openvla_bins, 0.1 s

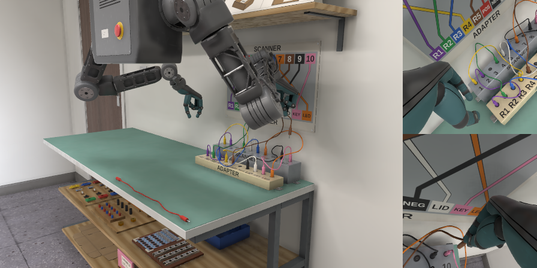R 321 -80 1291, -1 98 20, 100 -1 8, 0, tips 8 46 124, 18 47 124, 6 45 63, -10 43 56. L -35 -85 1502, 0 98 20, -92 8 -39, 12, tips 15 -28 124, 15 -66 125, 6 -43 74, -10 -40 66. Base. Camera 444, 0 -98 -20

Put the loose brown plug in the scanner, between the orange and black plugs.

120 128 126 128 119 126 0 128 128 128 128 128 128 128 128 128 128 128 128 128 128 128 128 128 128 31 128 128 128 128 128 128 128 128 128 128 128 128 128 128 128
